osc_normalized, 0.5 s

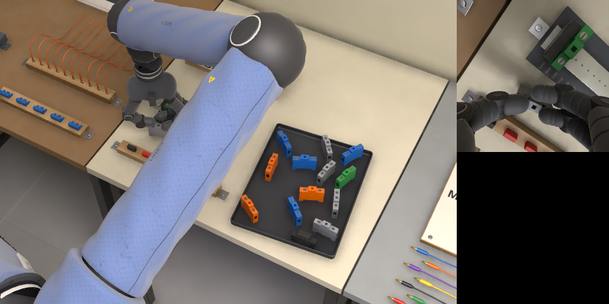R 627 201 860, 0 -1 -100, 79 -61 0, 6, tips 0 -16 158, 15 7 158, -15 18 160. Base. Camera 27 -706 2181, 40 44 -80, 72 -69 -2

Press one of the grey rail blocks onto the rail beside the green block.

[-0.001, 0.000, 0.202, 0.001, 0.003, -0.014, 1.00, 0.000, 0.013, 0.001, 0.000, -0.008, 0.001, 0.000, -0.009, 0.002, 0.000, 0.000, 0.000]
